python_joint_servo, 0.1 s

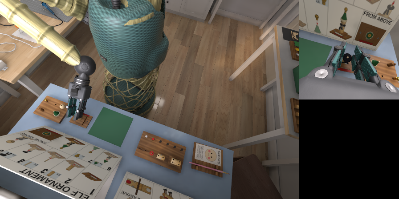R joints 133 6 67 133 59 65 121, 533 194 87, 72 27 -64, 35 -94 0, 26. Torso joints 408. Base. Camera 521 574 734, -39 -24 -89, -65 76 8
arm.servo_j([2.329, 0.109, 1.169, 2.326, 1.025, 1.131, 2.104])
arm.gripper.move(0.026)
torso.move(0.408)
base.move(0.000, 0.000, 0.000)

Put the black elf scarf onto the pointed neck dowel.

arm.servo_j([2.322, 0.104, 1.165, 2.329, 1.014, 1.136, 2.113])
arm.gripper.move(0.022)
